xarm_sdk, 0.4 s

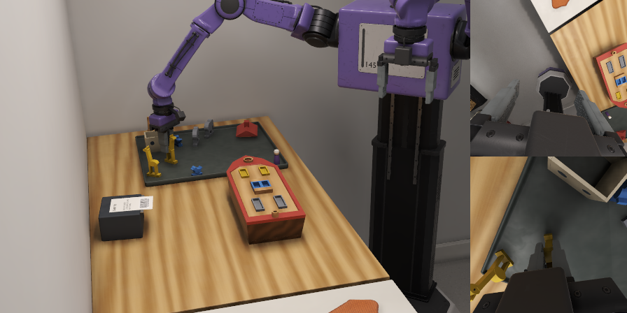R 353 -667 879, 0 0 -100, -99 11 0, 15. L 586 174 1246, 0 0 -100, 0 -100 0, 94. Base. Camera 1987 564 1739, -79 -47 -41, -49 87 -4
right.set_servo_cartesian([353.1, -667.4, 879.1, 179.8, 0.0, -96.4])
right.set_gripper_position(136)
left.set_servo_cartesian([585.8, 174.4, 1245.7, -180.0, 0.0, 0.0])
left.set_gripper_position(850)
base.move(0.0, 0.0, 0.0)

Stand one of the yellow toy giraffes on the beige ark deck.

right.set_servo_cartesian([372.2, -614.0, 944.0, 179.7, 0.0, -76.2])
right.set_gripper_position(1)
left.set_servo_cartesian([585.6, 175.0, 1245.8, -180.0, 0.0, 0.0])
base.move(0.1, 0.0, 0.0)
